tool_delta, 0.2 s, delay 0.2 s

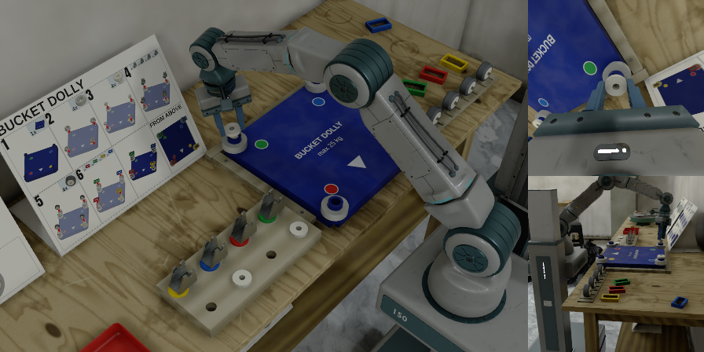R -63 1106 1215, 16 99 5, -94 17 -30, 35. Base. Camera 1200, 1 72 69, 100 -1 0

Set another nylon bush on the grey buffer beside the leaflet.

R500495507482500500487 B500500500
